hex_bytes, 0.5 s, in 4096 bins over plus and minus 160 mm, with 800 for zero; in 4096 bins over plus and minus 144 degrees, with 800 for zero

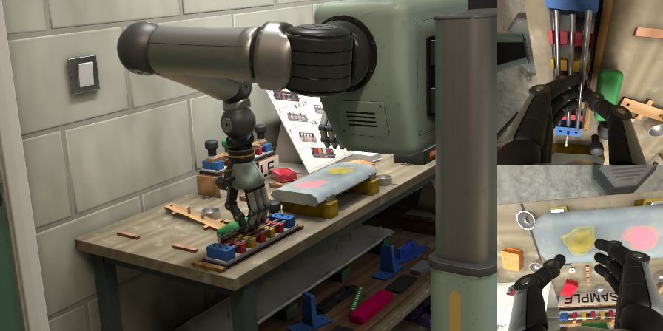R 221 428 1906, -1 100 1, -60 0 -80, 45, tips 0 -32 145, 23 31 146, 0 30 146, -23 30 147. L -37 530 1562, 2 100 -1, -80 2 60, 4, tips 0 12 145, 23 -9 147, 0 -9 147, -23 -10 146. Base. Camera 585, -2 25 97, 100 6 0

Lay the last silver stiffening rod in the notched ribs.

800800800800800800A4B800800800800800800800800800800800800800800800800800800E9D8008668078007B180F8007B480B8007B280C800800800
